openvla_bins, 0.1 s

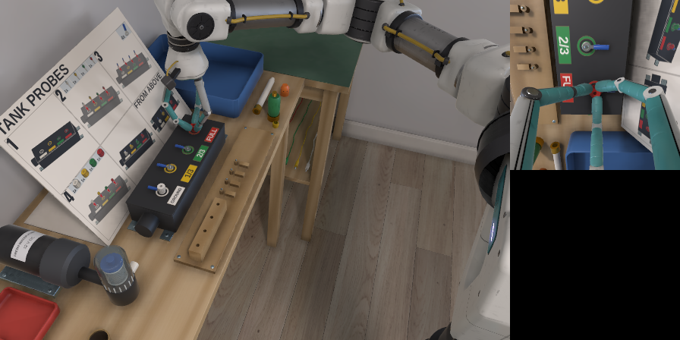R -137 -102 994, -1 68 74, -67 -55 49, 9, tips 0 -11 199, 11 1 198, -7 8 199. Base. Camera 741, 1 -68 -73

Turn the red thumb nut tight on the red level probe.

128 128 128 128 128 128 12 128 126 128 129 129 128 126 129 128 128 128 128
